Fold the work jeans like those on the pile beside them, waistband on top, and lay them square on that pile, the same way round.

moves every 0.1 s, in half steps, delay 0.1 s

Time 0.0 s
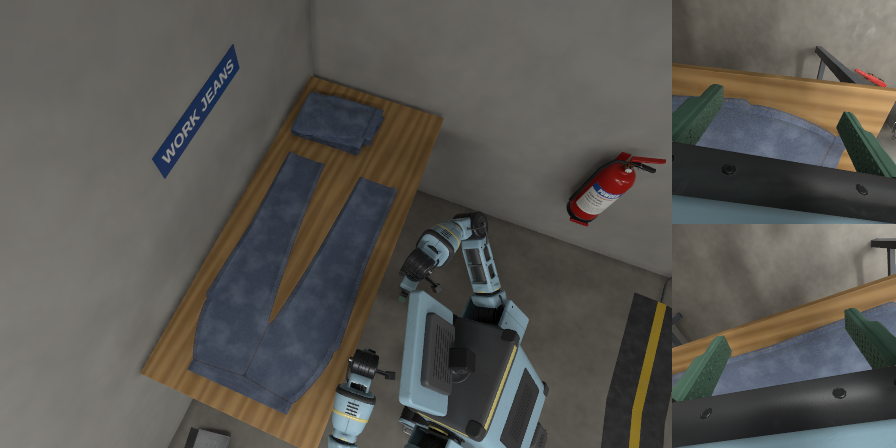C565 R563869364500600499452499412110e615846411 L521883294500600501451500413110e505853222

hold
B502499500
B508495501
B516490503
B524484505
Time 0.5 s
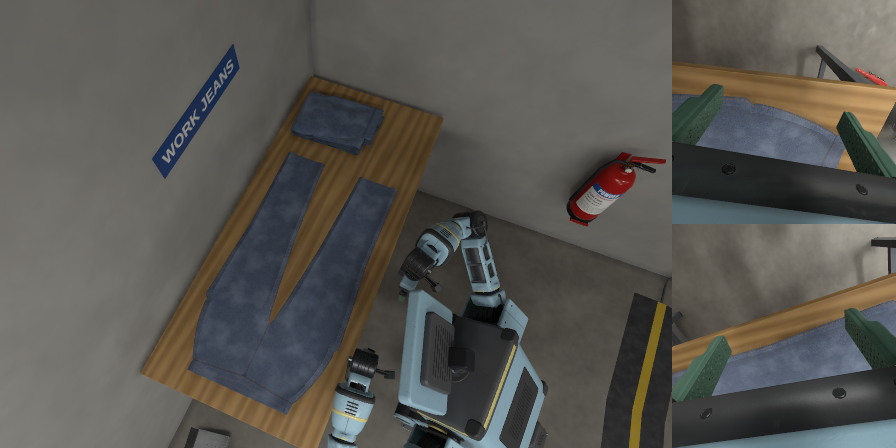C565 R562869366500600500453499412110e615846412 L520883295500600501452501412110e504853224

B531479506
B538476506
B543472507
B548469508
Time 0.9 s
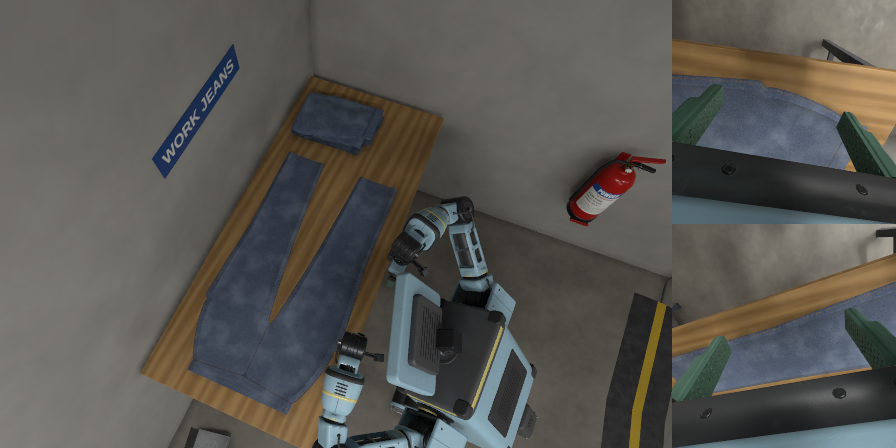C565 R552869380500600499454499411110e605846426 L512883309500600501453501412110e498853235

B552467509
B555465510
B556464510
B557464510
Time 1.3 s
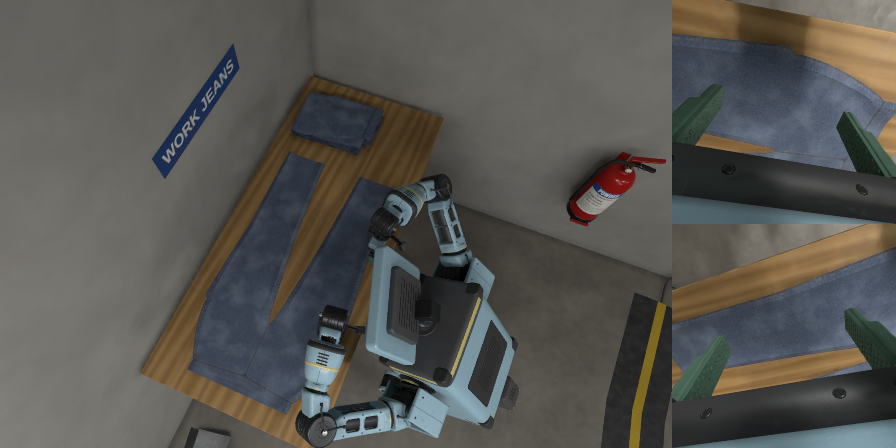C565 R536869402500600499457499410110e588846448 L498883329500600501456501410110e486853255

B556464510
B555465510
B552467509
B547470508
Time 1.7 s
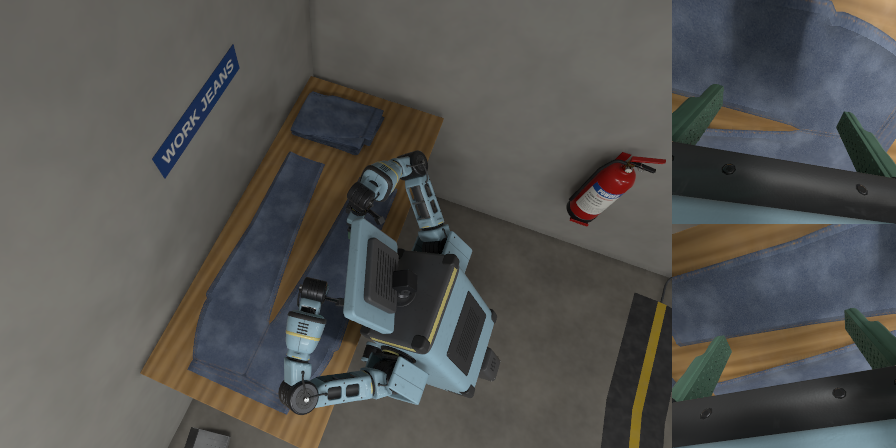C565 R518869424500600499459499409110e569846472 L482883351500600501458500409110e473853276

B542473507
B536476507
B530480506
B523485504
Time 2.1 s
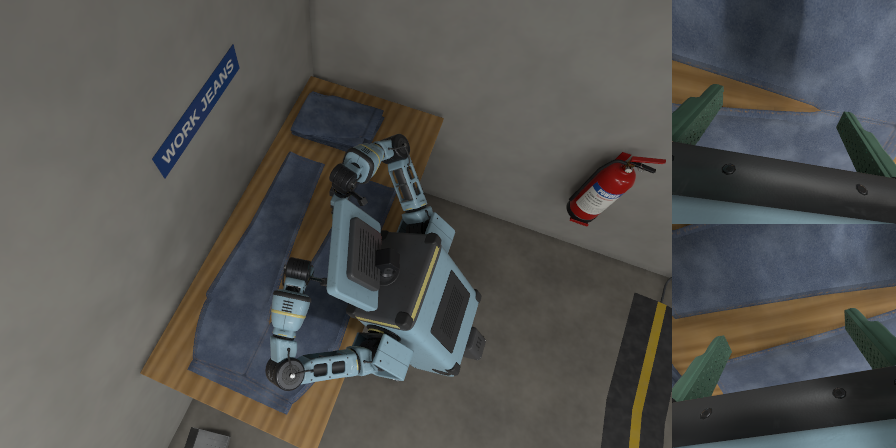C565 R505869440500600499461499408110e554846490 L471883366500600501460500408110e462853292

B515490502
B507496501
hold
hold
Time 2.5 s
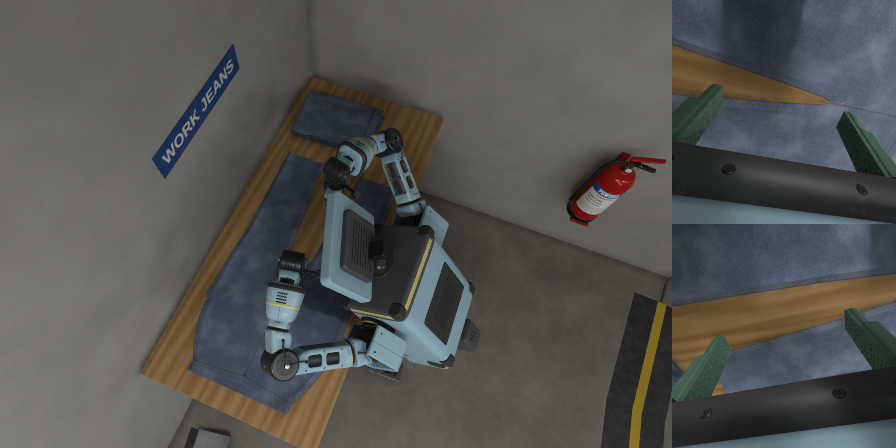C565 R501869445500600499462499408110e548846497 L467883371500600500461500408110e458853298

hold
hold
hold
hold
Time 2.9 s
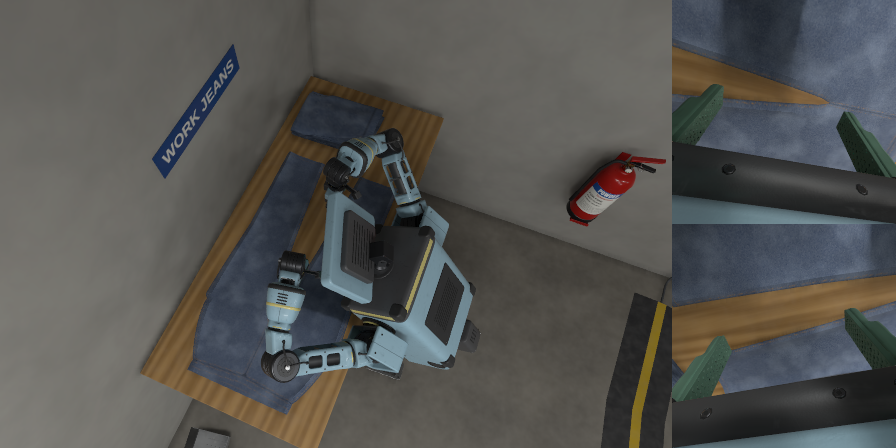C565 R501869445500600499462499408110e548846497 L467883370500600501461500408110e458853297

R488502523502502501497 L475500490502500501497
R474504550500504503500 L448502482500500503494
R464508563500504503496 L432504478500500503500
R464512567502504504492 L426504476502500504495
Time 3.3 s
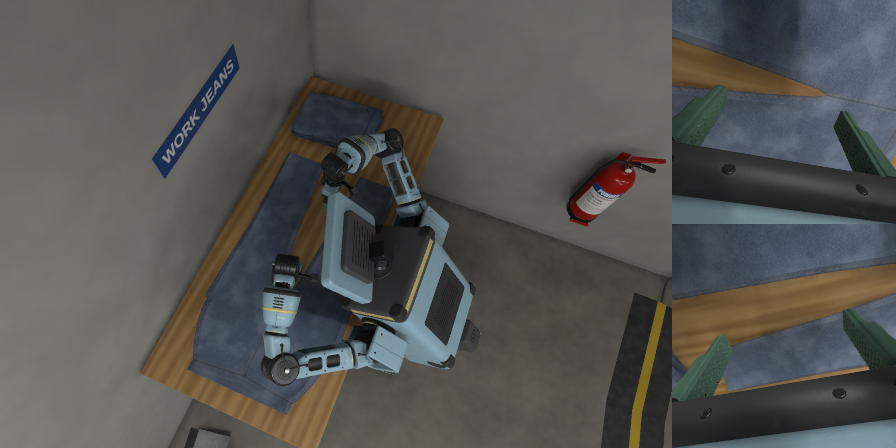C565 R497869451499600499460499408103e549848498 L460883368499600501461500408104e458854296

R463514572504504505500e508516513 L424506472501500506500
R459518577504506505495 L419508471501500506496
R457522580504506505500 L415510471501500506500
R453528582504506505495 L411514470501500506495
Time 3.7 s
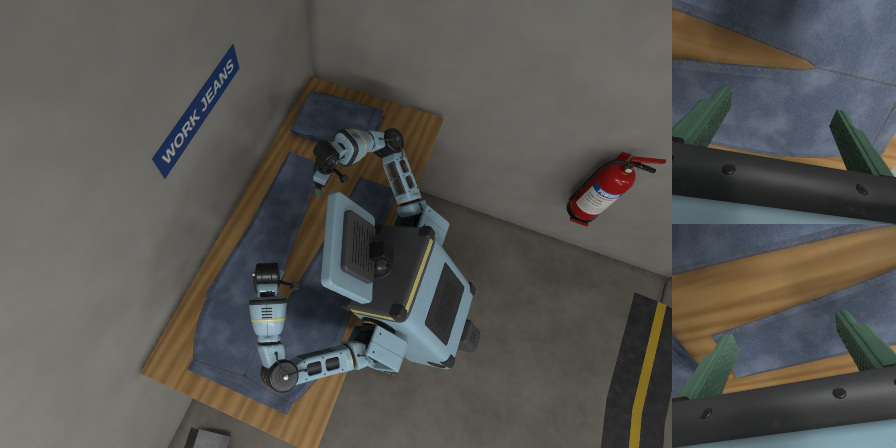C565 R488873467495600502457499410094e550852502 L443884362495600503461501408095e457859291

R452532584504506505500 L409516472503500507500e501512486
R453534582504506505495 L409518472503498507495
R453538582505508506500e495518506 L409520472503498507500
R451540581505508506496e492516504 L408522470503500507495
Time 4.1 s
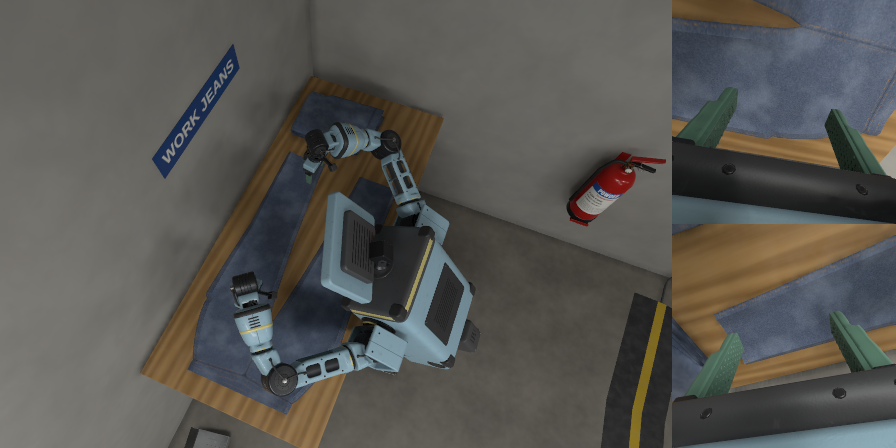C565 R477880485492600504453500412084e548858504 L424888355492600504462500408085e457863288

R451542578504506508500e489520505 L409524472503500507500
R452546576504504508500e488522503 L413526474503500507500
R454550573504504505500 L418532477501500506500
R455554569504504505500 L421538480501500506500
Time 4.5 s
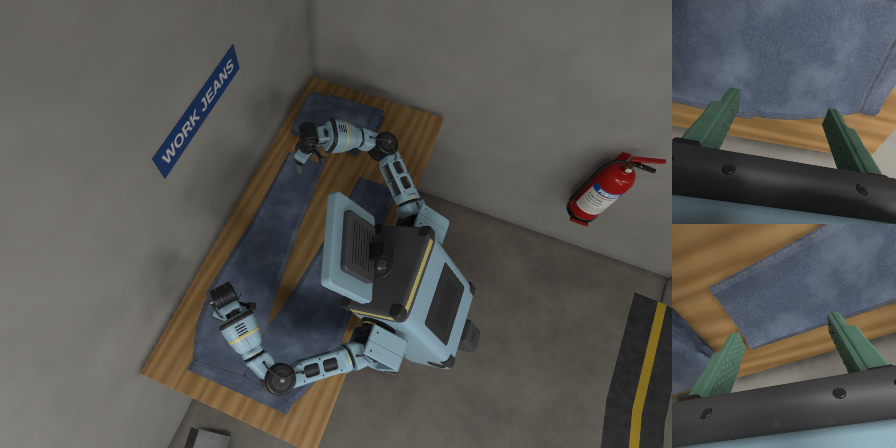C565 R467890502488599507449500414080e546862505 L405893348488599506461501408080e455866288

R457558563 L425546481503500507500
R459562560502502504500 L430552481
R463564555504502505500 L433558484501500506500
R464566550 L438560487501500506500
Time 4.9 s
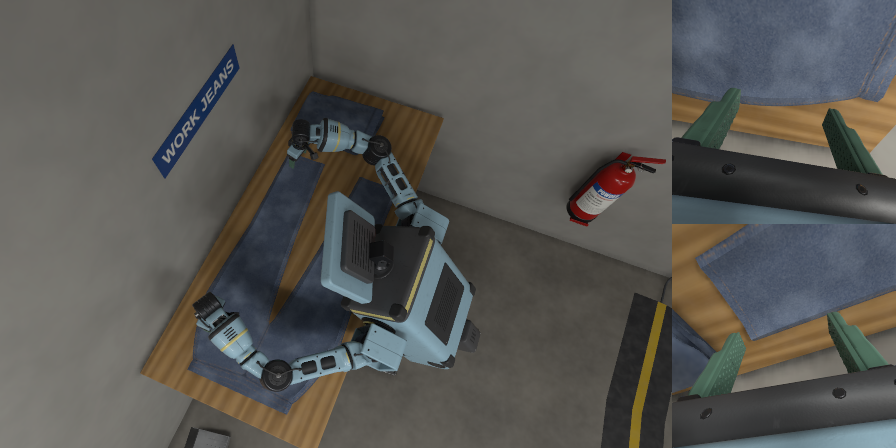C565 R458902515486599509447500415080e541868504 L389904344485599507462500408080e453871291

R467564545502502504500 L445560487501500506500
R469560539502502504500 L449558488
R473556534 L455554490502500504500
R479548529503500502500 L464546491e495512514
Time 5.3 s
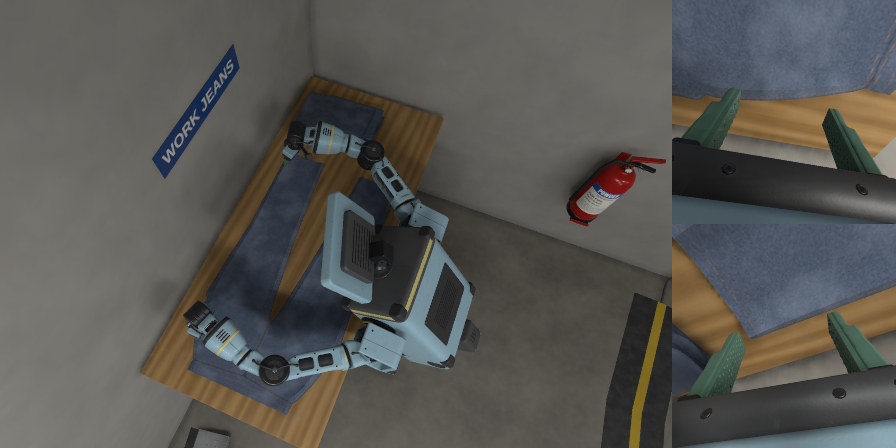C565 R451916525484598510446500416080e535874502 L377916341482598507462500408080e450877296

R488528516 L479526495e499502509
R496508505 L493506500e498502506
hold
hold
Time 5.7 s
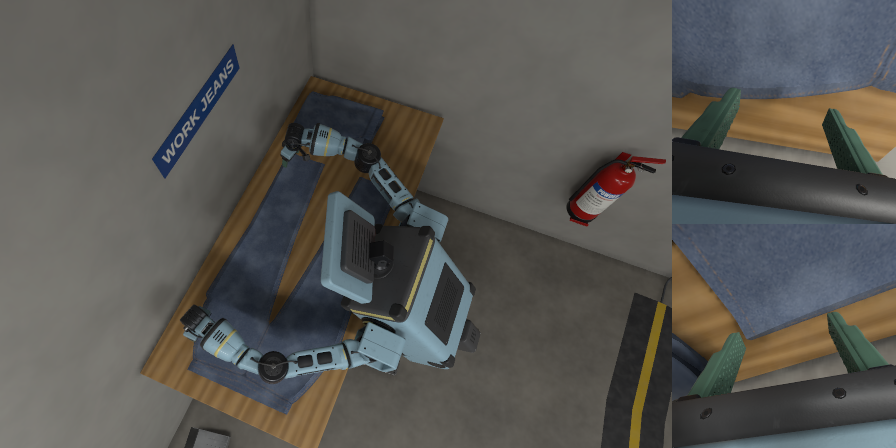C565 R449921528483598511446500416080e532877501 L373921340481598508462500408080e449879298

R489514505502500504500 L496516502500494503500
R483530510503498507500 L494530505501486506500
R479540512504496508500 L490540507501482506500
R476540512506496509500 L489540509501480506500
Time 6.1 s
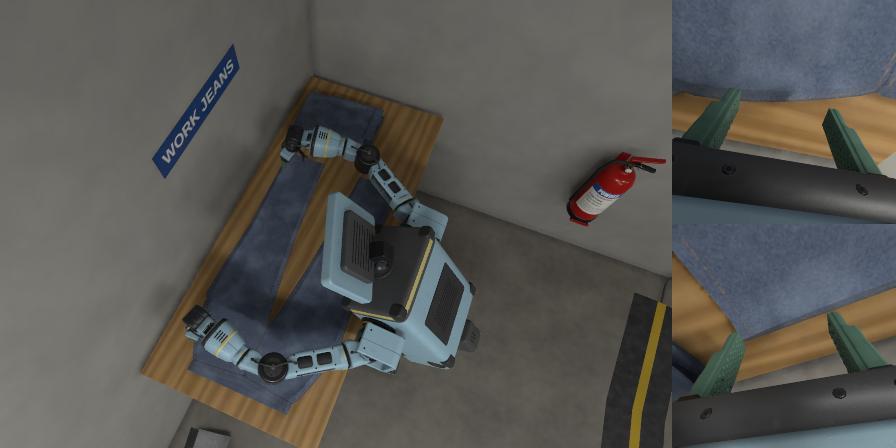C565 R446925529480597512447500415080e532879501 L372925341478597507468500405080e449881298

R478540514506498509500 L489540509502480504500
R480534510504498508500 L490534507502484504500
R488518506504498505500 L495520504502490504500
hold
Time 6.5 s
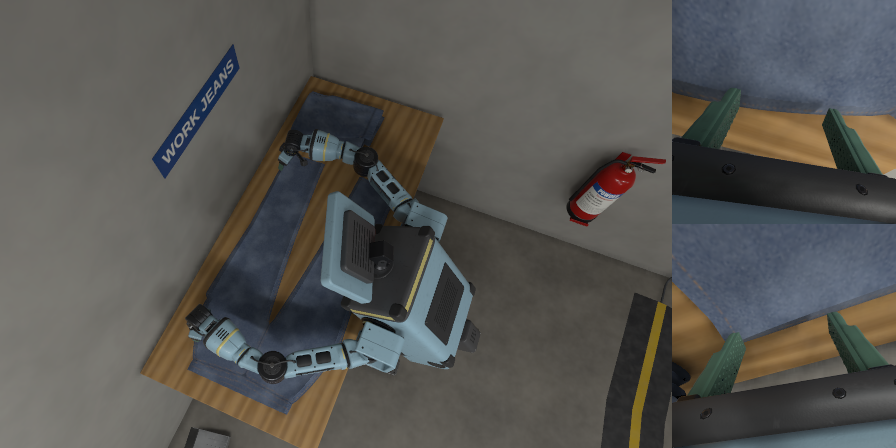C565 R442933531474595515449499414080e530884501 L369934342475597505481500402080e449885299

R502500501
L500500500
hold
hold
